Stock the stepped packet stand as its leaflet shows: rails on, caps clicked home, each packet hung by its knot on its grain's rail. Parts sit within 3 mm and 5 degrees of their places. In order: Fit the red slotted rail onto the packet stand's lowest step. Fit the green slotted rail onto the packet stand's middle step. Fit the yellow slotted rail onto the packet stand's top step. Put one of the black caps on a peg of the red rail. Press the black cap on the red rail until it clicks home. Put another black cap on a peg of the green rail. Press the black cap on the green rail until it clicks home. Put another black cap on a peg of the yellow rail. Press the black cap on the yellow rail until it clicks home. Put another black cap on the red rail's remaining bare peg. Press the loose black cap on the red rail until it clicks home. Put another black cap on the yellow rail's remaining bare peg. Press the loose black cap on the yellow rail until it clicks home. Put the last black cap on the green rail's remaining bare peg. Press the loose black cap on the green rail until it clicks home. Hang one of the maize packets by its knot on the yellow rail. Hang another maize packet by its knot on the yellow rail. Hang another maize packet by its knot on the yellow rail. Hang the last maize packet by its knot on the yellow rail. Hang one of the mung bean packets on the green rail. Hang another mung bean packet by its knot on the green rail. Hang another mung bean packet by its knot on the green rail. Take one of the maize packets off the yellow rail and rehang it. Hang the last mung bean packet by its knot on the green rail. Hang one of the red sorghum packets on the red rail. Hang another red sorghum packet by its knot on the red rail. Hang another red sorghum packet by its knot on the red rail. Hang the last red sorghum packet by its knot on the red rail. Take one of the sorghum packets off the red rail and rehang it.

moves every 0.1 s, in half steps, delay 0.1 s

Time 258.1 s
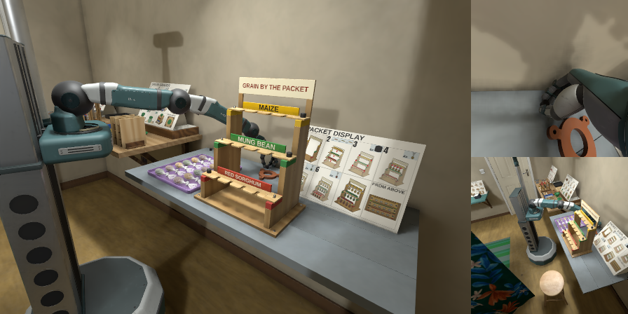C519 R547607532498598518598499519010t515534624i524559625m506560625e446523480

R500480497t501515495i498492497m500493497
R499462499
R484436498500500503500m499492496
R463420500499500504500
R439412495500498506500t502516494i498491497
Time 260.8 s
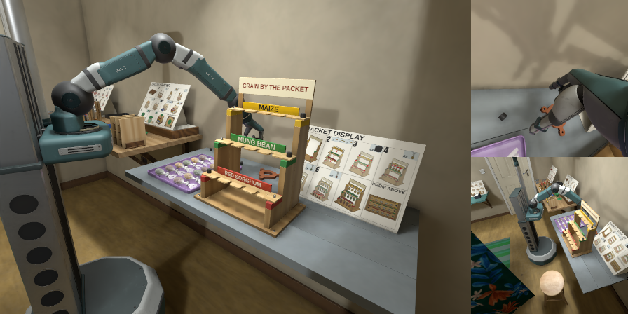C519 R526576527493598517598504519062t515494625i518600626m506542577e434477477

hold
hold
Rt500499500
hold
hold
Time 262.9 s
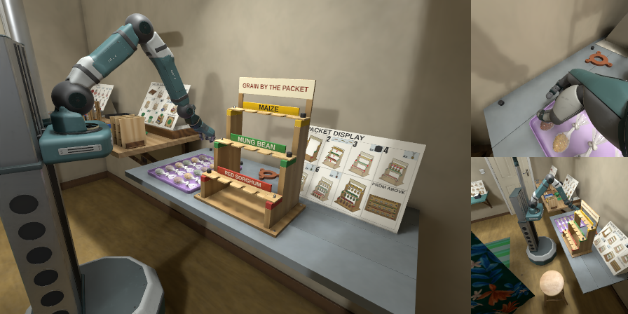C519 R462581555486572568596528490018t515523624i516568625m506544574e410460489

R377494540532512521500t500502500i500498500m500501500
R377488537532510524500t499497501i499505501m500500501
R378482533532508527500t499493502
R381478530532508527500
R387474528531506528500
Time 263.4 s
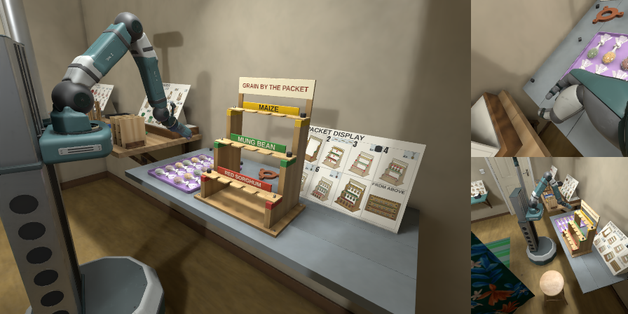C519 R430577566483545587586550491015t515526624i515568625m506544574e397458496

R397474523528502526500
R419478518523500520500
R445486510515500516500
R470494504
hold
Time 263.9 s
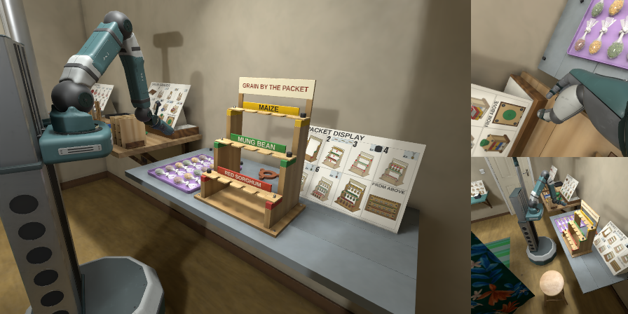C519 R407570571479520596574568502018t515524624i515569625m506544574e387457499

hold
R499500501
hold
hold
B497500495
B490500481
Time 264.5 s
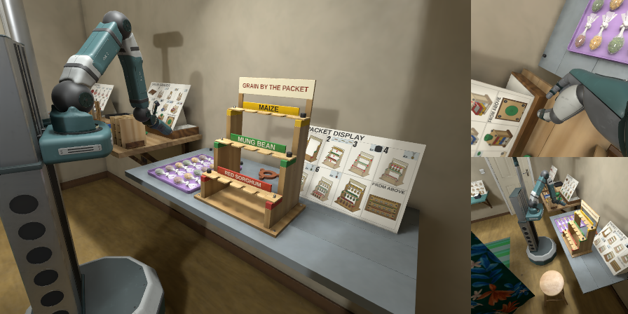C519 R405570571479519596573568502018t515524624i515569625m506544574e386457499

B481501463
R500498497 B475501451
B474501451
B478501460
B488500477
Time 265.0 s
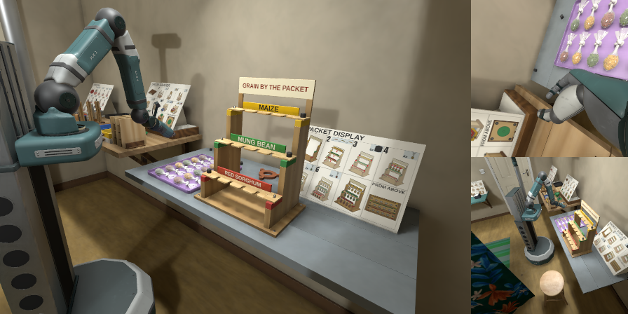C519 R415570557493519598573568492018t515524624i515569625m506544574e385457490

B500500490
R501502501 B514500488
B527500476
B539499464
B549498453
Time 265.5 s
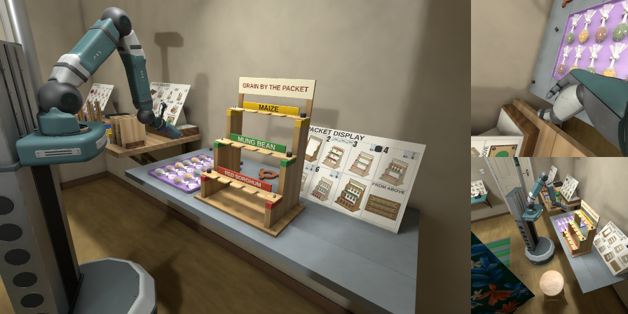C519 R429570554500519598572568486018t515524624i515569625m506544574e392457487

R503500500 B556497447
B560497443
R501500499501500501500 B562497443
B560497444
B555497447
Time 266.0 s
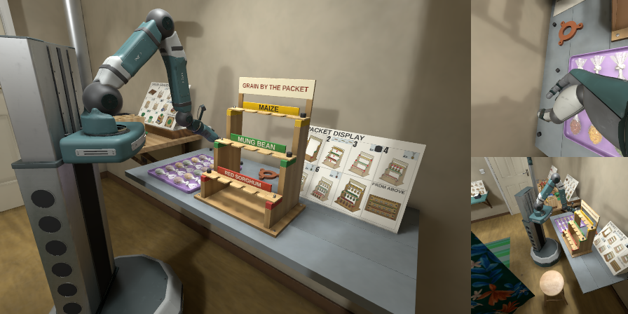C519 R483570542521519596567569472018t515524624i515569625m506544574e431457485

R499498499500500500500 B548498455
B538498466
B526499476
R497498500 B513499489
R496498501
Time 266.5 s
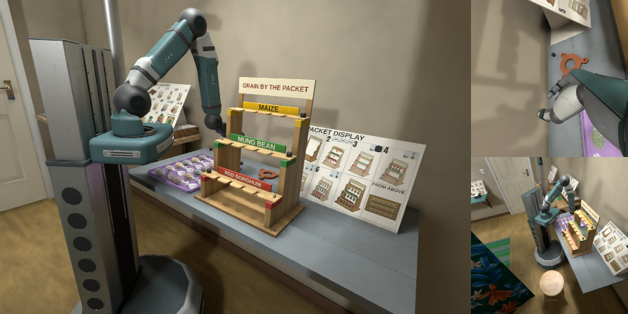C519 R517570528534519592562569463018t515524624i515569625m506544574e461457478

hold
hold
hold
R499508501493494496500 B500500500
R497516506486486489500
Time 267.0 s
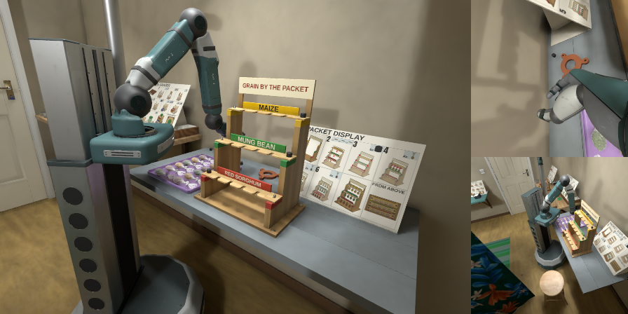C519 R517570528534520592563568463018t515524624i515569625m506544574e462457478

R497526508475478480500
R496534510468470473500
R494542511461466469500
R496548513458462466500
R494548511458462466500
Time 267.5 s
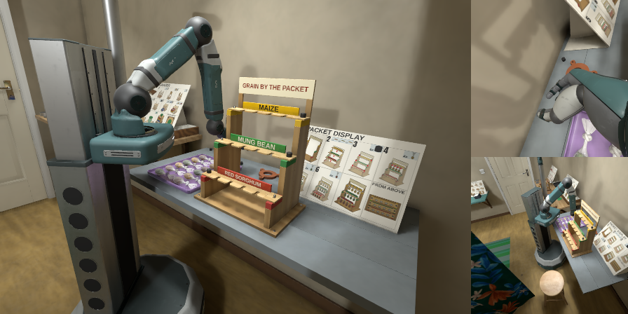C519 R515580531517541590585540466018t515524624i515569625m506544574e466462481

R493548510458462466500
R494546508459462467500
R496542507463466472500
R496532504473474479500
R497520503483482486500
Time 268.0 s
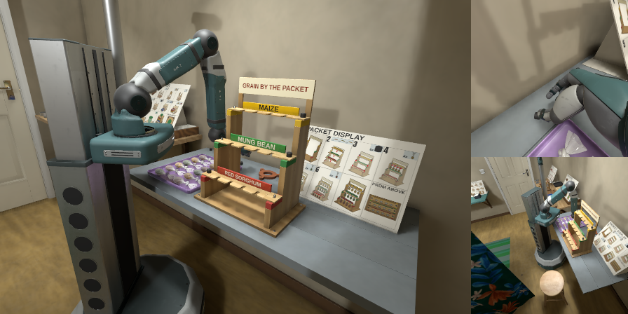C519 R514593532505569572599504490018t515524624i515569625m506544574e471471486

R499510501490492493500
hold
R500500500500500500500
hold
R499502501
R499514510500498500500
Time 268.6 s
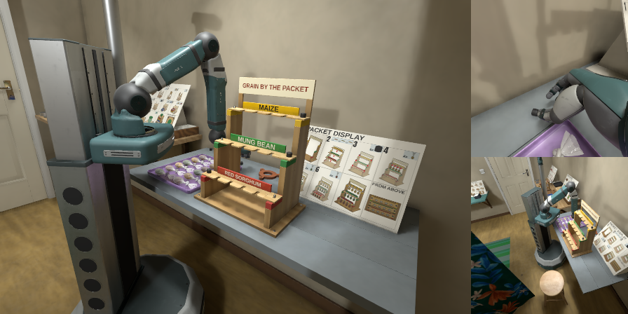C519 R513596533504573568600499495018t515524624i515569625m506544574e472473487

R498528518499496501500
R500538525499496501500
R500544525500496500500
R500538523500496500500
R500526514
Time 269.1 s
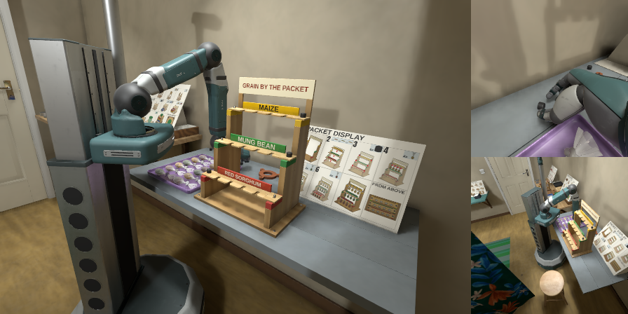C519 R513605538501573568600499499018t515524624i515569625m506544574e474480492

R500512506
hold
hold
R500500500t500507500i500496500
hold
Ri500495500
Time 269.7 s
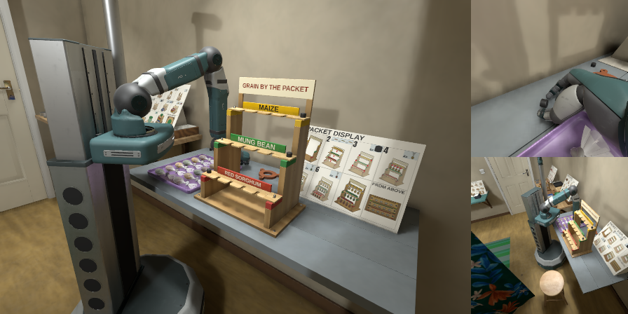C519 R513607540501573568600499500014t515527625i515568625m506544574e475484494

Rt500505500i500495500
Rt500505500i500495500
Ri500495500
Rt500501500i500499500
Rt501504498i501495498m500500499
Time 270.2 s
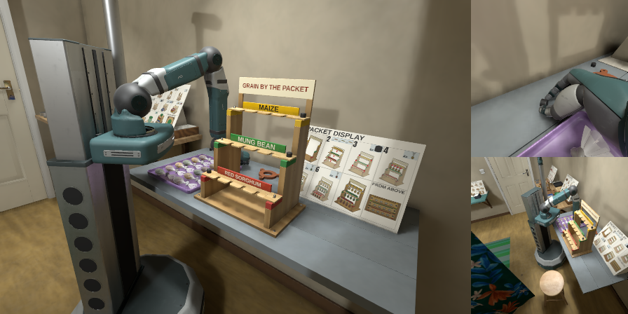C519 R513607540501573568600499500006t515533625i515563626m506543574e475484494

Rt501508497i501492497m500500497
hold
Rm500500497
Rm500500497
Rm500500497
Rm500500497
hold
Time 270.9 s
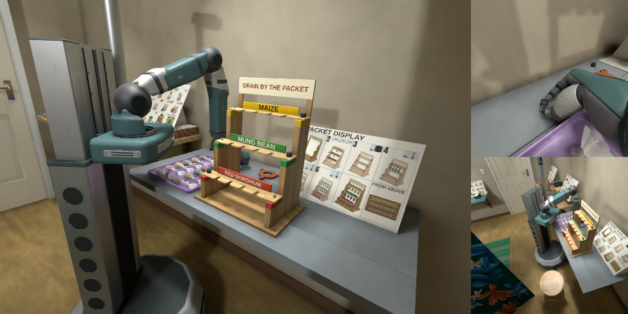C519 R513607540501573568600499500004t515533624i515562625m506544569e475484494

R500496500m500500497
R500480500
R500464500499498499500
R500462500492492491500m500500497
R501470501483482480500
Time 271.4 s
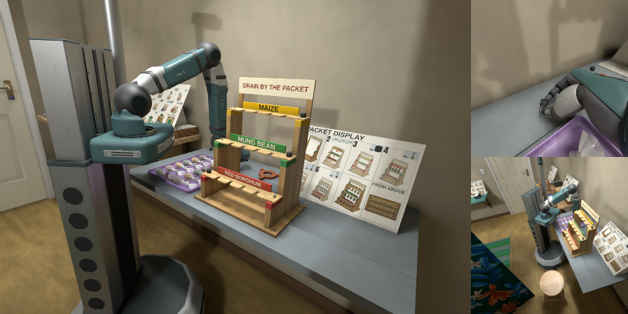C519 R513602540501574567600498501005t515533624i515562625m506544565e473480492

R503480503473472470500
R501490501466466463500
R500494503463462460500
R501496504462460459500
R500498503461460457500
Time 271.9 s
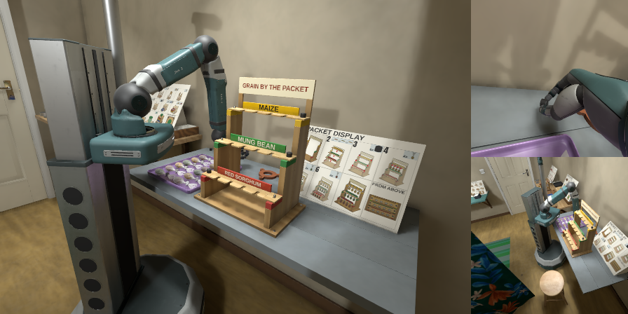C519 R514599539510589544590473534004t515534624i515562625m506544563e471475491

R499500501459458456500
R497500500458458457500
R497502500459460459500
R496504499459460459500
R496504499459460459500
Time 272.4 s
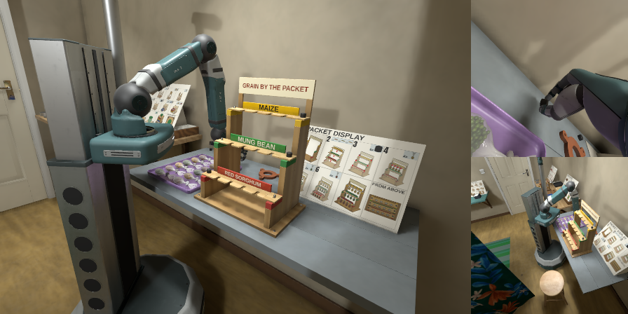C519 R515599538536592516555465576004t515534624i515562625m506544563e469474492

R496506496459460459500
R496508493459460459500
R497508494459462462500
R497510494463466466500
R497508494473474473500
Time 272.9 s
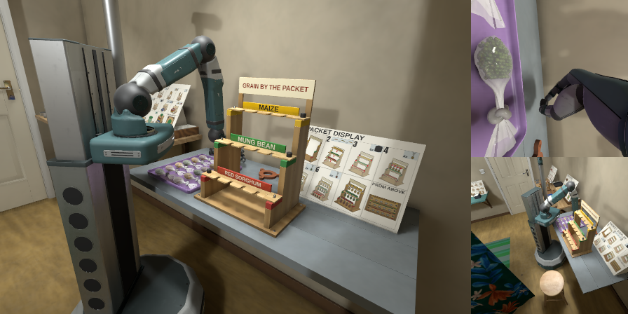C519 R515600536565576502512487598004t515534624i515562625m506544563e468475494

R499504496482482482500
R499502499
R500500500497498497500
hold
hold
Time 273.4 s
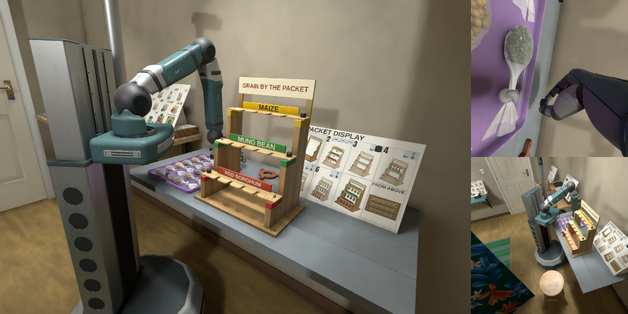C519 R515601536574568501500499600004t515534624i515562625m506544563e468476495

R500514500
R499528499t500506499i501495499m500501500
R499530499t500502500i500498500
R500524500t500499500i500501500m500499500
R500514500t500497500i500503500m500499500
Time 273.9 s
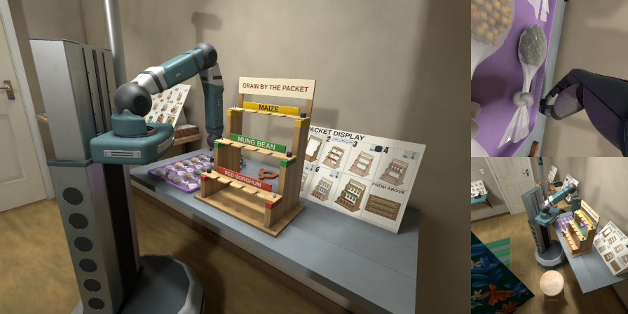C519 R515606536574568501500498600006t515533624i515563625m506545563e470480497

Rt500495500i500505500
Rt500491500i500508500m500501504
Rt500493500i500505500m500500506
Ri500502500m500500506
R494494500m500500506
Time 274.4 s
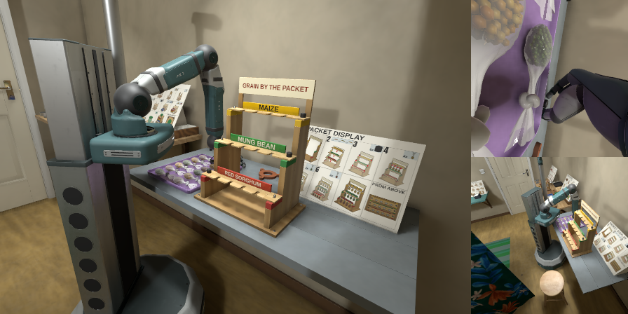C519 R515607536574568501500498600017t515525624i515570625m507544567e470482497

R486480500501498501500m500500506
R479466498m500500502
R476460498501498501500m500500502
R479468498m500500501
R489484497
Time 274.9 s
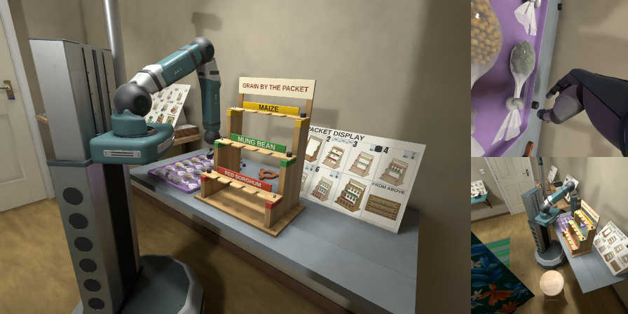C519 R510600536573569503499497600018t515524624i515570625m507543573e467476496

R497496500500500500500
hold
R500500500
Ri500501500m500500501
Rt500494502i501509502m499500509
Rt500481502i502520502m498508528
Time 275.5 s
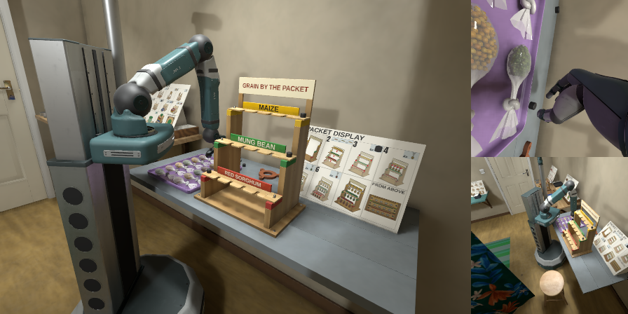C519 R510599535573569503499497600018t515524624i515570625m507543574e466474495

Rt500471500i505529500m497534546
Rt501470497i507526497m499556541
Ri507517497m501548524
Ri504507498m503535506
Rm502516500
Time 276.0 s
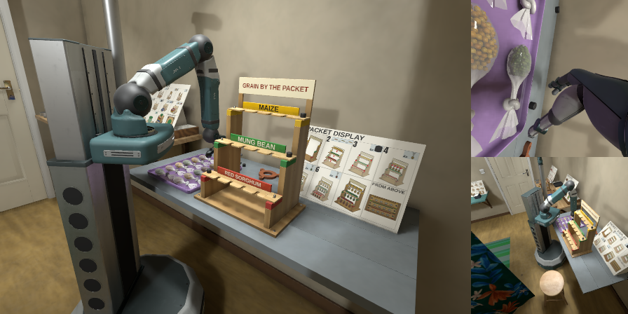C519 R510599535573569503499497600094t515490624i523602626m505595626e466474495

hold
R500498500500502503500t500509501i500490500m500489499
R503496500503508511500t500511501i500488501m500488500
R508492500507516521500t499515501i500487500m500488500
R514488500513526533500t499512500i500489500m500488500
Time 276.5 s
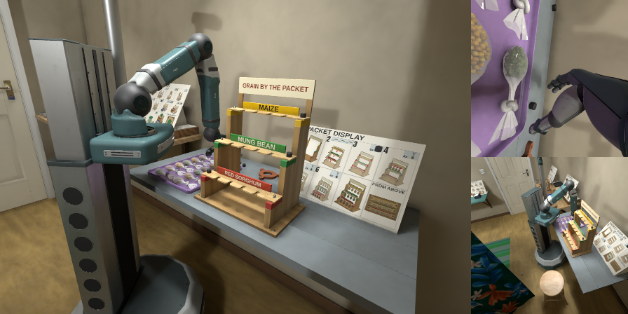C519 R510599535569573501503496600083t516497624i524594625m506595625e465473495

R517486500515536541500t500512500i500488500m500488500
R520484500518542547500t500513500i500488500m500488500
R523482500518548550500t500512500i500488500m500488500
R523484500518552550500t500511500i500488500m500488500
R523486500518552547500t500510500i500495500m500495500
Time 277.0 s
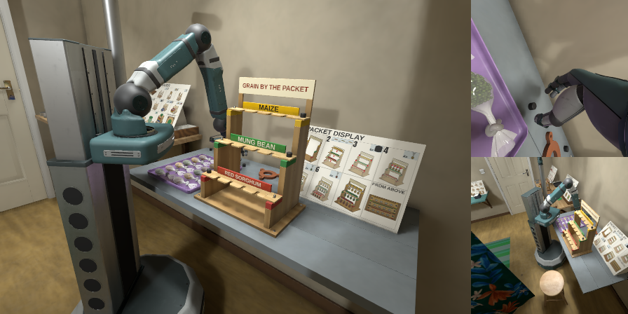C519 R514596535532595495543489589047t515515624i524577625m506578625e464466489

R520488500515548541500t500503500i500495500m500495500
R516490499511542534500t500503500m500497500
R510494499508532526500t500500499i500499500m500499500
R508496500506520514500t500505499i500497499m500497499
R504498499503508506500t500501500i500499500m500499500
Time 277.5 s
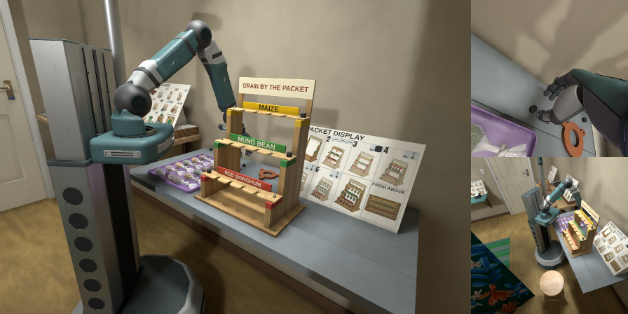C519 R516593536500600501576500565034t515522624i524571625m506571625e465464485

Rt500504500i500497500m500497500
Rt500506499i500497499m500497499
Rt500500501i500501500m501500500
R500506500t500499500i500501500m501500500
R500518500t500502500i500499500m500498500
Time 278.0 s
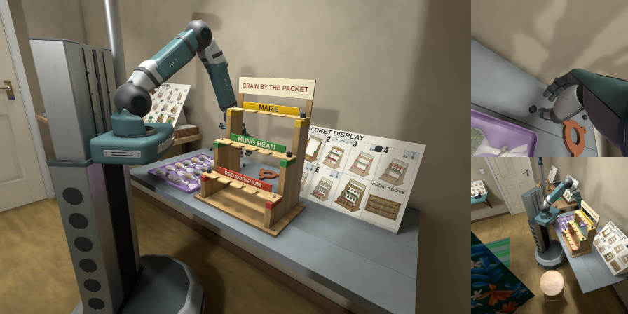C519 R517593536499600502577500564027t515526624i524568625m506568625e465464485

R500534503t500501500i500501500m499500500
R500550503t501507499i500498500m499498500
R500554500t500503501i500497501m500496501
R500542500t500503500
R500526500t499502500i500496500m500495500
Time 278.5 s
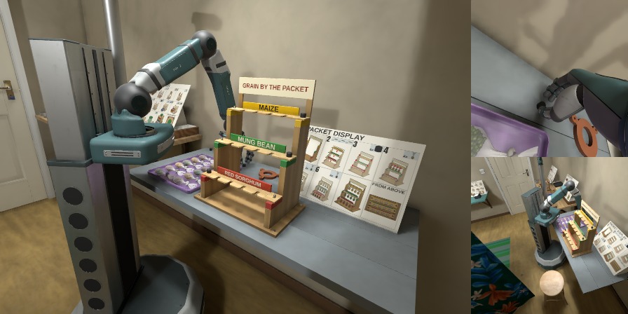C519 R517605536498600502577500564021t516530624i524566626m506565625e470471489

R499512499t500504500i500494500m500494500
Ri500494500m500494500
R500500500t500503500i500495500m500495500
R500500500t500499500i500494499m500500499
Rt500503499i500498499m500498499
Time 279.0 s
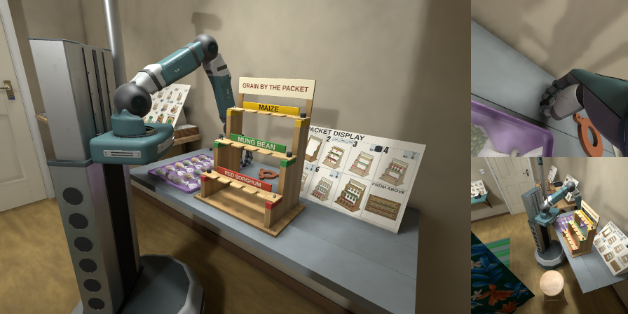C519 R517607536499600502577500564013t515532625i524560626m506559626e471474490

Rt501510497i499496498m500495497
Rt501514496i499496499m500493498
Ri499495498
R500492500
R501474499i499494498m499494497
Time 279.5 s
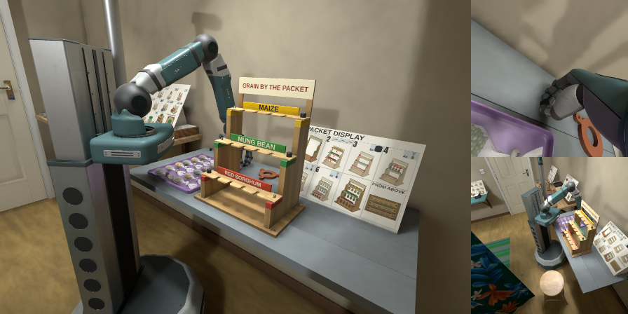C519 R517607536499600502577500564010t515534624i524559625m507558626e471474490

R504450499499502504500
R514424497494506511500
R525404494487510518500t501512496
R537394489483514525500t501513496m500494497
R543390483481516530500t501515495i499493498m500493497
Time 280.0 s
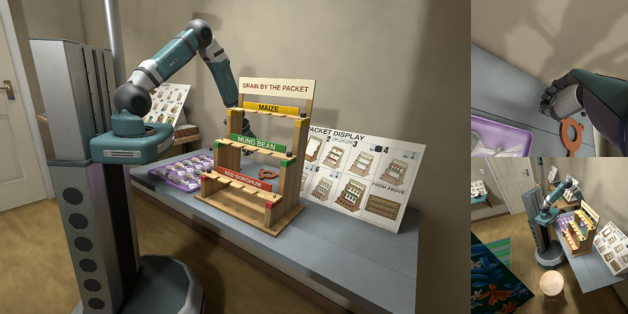C519 R520588535489599496580511559010t516534624i524558625m506558625e466464484

R547388473481518530500t501516494i498492497m500492496
R553392462481520527500
R560398452484520524500
R567406445487520521500t501516495
R572414437489522520500
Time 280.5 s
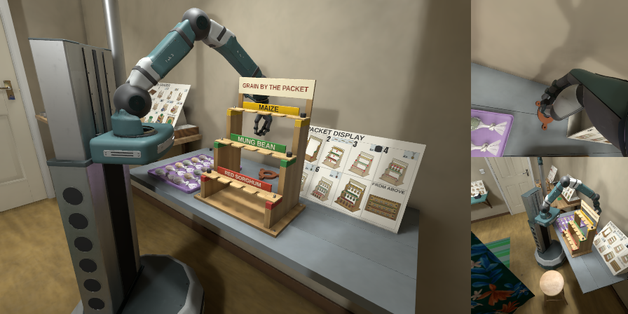C519 R533559525463592486583539541009t516534624i524558625m506558625e465457475

R577424427491524517500
R580438418493524516500
R580448410494524511500
R577460401496524510500
R573470394497524508500
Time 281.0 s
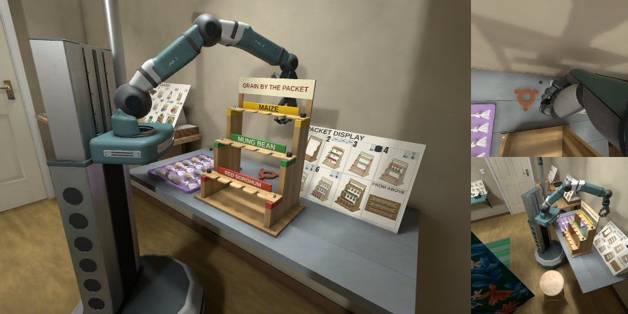C519 R553541504448585490583553519008t516535624i524558625m506557625e475463468

R569480390497524506500
R561486386499524504500
R553492383499524501500
R546498379500522500500
R540502376500522497500
